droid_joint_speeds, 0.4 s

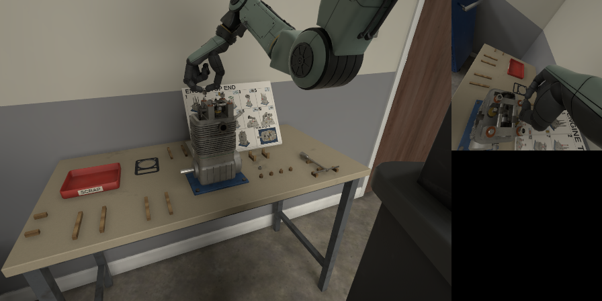R joints -26 21 95 34 -97 -57, 505 346 1060, 1 0 -100, -6 100 0, 0, tips 22 41 129, 25 68 131, 8 54 76, -14 52 67. Torso joints 830. Base. Camera -214 221 1218, 89 7 -45, 8 -100 -1

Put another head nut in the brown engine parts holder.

[0.30, -0.15, 0.18, -0.03, 0.45, 0.22, 1.00, 0.000, 0.000, 0.000, 0.000, 0.000, 0.000, 0.000, 0.000, 0.000, 0.000, 0.000, 0.000, 0.000, 0.000, 0.000, 0.000]
